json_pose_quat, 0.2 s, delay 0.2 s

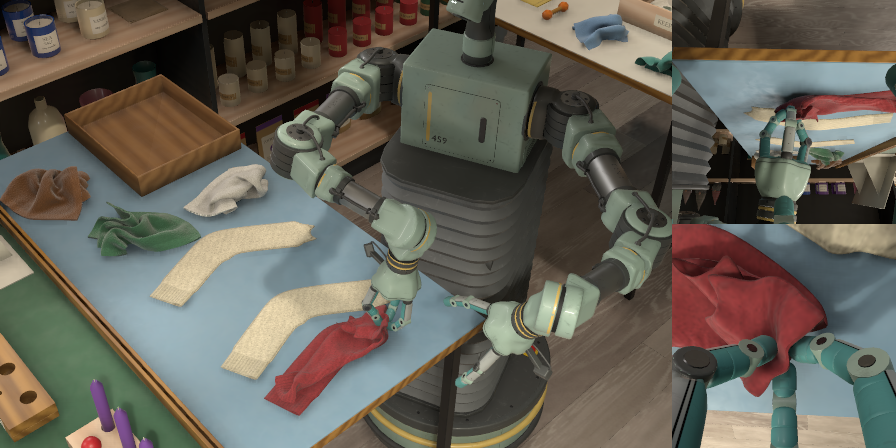R 499 10 47, 8 -14 -99, -53 83 -16, 10, tips 0 -14 146, 11 7 145, -11 7 146. L 564 209 147, -22 -57 -79, 95 6 -30, 142, tips 0 82 147, 71 -41 146, -71 -41 147. Base. Camera 1600 472 1315, -68 -35 -65, -44 90 -2
{"right": {"position": [0.499, 0.010, 0.047], "rotation": [0.021, -0.276, 0.958, -0.079], "gripper": 0.010, "thumb": [0.000, -0.014, 0.146], "index": [0.011, 0.007, 0.145], "middle": [-0.011, 0.007, 0.146]}, "left": {"position": [0.564, 0.209, 0.147], "rotation": [0.109, 0.615, 0.719, -0.304], "gripper": 0.142, "thumb": [0.000, 0.082, 0.147], "index": [0.071, -0.041, 0.146], "middle": [-0.071, -0.041, 0.147]}, "base": [0.000, 0.000, 0.000]}

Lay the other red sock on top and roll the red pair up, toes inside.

{"right": {"position": [0.502, 0.006, 0.059], "rotation": [-0.017, -0.273, 0.961, 0.050], "gripper": 0.011, "thumb": [0.000, -0.014, 0.147], "index": [0.012, 0.007, 0.145], "middle": [-0.012, 0.007, 0.146]}}
